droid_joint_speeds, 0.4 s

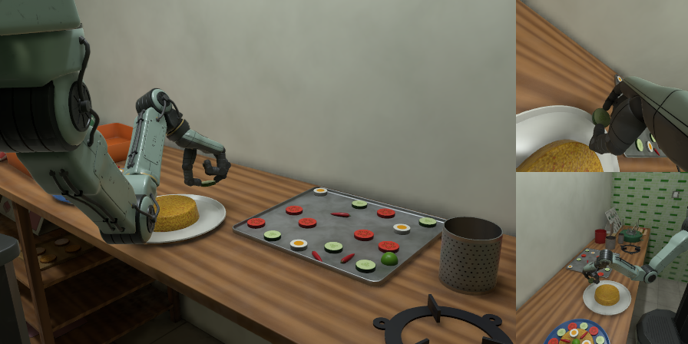R joints -26 39 88 -38 -109 38, 694 173 72, -9 -13 -99, 83 -56 0, 20, tips 23 28 129, 23 82 131, 8 53 84, -13 49 75. Torso joints 523. Base. Camera -354 -586 547, 82 47 -33, 49 -87 -4

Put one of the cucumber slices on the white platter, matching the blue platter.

[-0.34, 0.14, -0.40, -0.09, 0.01, 0.27, 0.84, 0.000, 0.000, 0.000, 0.000, 0.000, 0.000, 0.000, 0.000, 0.000, 0.000, 0.000, 0.000, 0.000, 0.000, 0.000, 0.000]
